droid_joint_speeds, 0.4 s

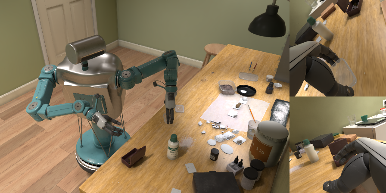R joints 99 -3 -72 90 -142 42 -78, 544 275 80, -18 86 -47, 95 28 15, 58, tips 15 10 124, 21 83 126, 4 83 125. L joints 91 130 -55 127 103 -59 14, 386 507 48, 0 0 -100, -99 -17 0, 67, tips 16 -6 124, 21 -87 125, 4 -88 125. Torso joints 68. Camera 1485 517 901, -83 -10 -55, -13 99 1

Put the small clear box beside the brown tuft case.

[0.00, 0.00, 0.00, 0.00, 0.00, 0.00, 0.00, 0.39, 0.000, 0.000, 0.000, 0.000, 0.000, 0.000, 0.000, 0.000, 0.000, 0.04, -0.35, 0.04, -0.19, 0.27, -0.12, -0.66, 0.46, 0.000, 0.000, 0.000, 0.000, 0.000, 0.000, 0.000, 0.000, 0.000, 0.000]
